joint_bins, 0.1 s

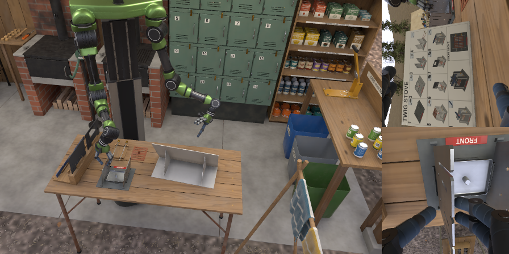R joints -5 9 79 -36 -98 -60, 531 -247 133, 18 -1 -98, 39 92 6, 24, tips 0 -21 145, 12 20 146, -12 20 147. L joints 59 11 64 32 -92 -119, 413 420 159, 53 -81 -24, -14 20 -97, 126, tips 0 75 145, 12 -74 147, -12 -74 147. Torso joints 827. Base. Camera 1963 -233 1565, -72 28 -64, 33 94 4

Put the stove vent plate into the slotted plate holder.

129 127 135 127 124 124 48 128 128 128 128 128 128 128 128 128 128 128 128 128 128 128 255 128 128 128 128 128 128 128 128 128 128 128 128 128
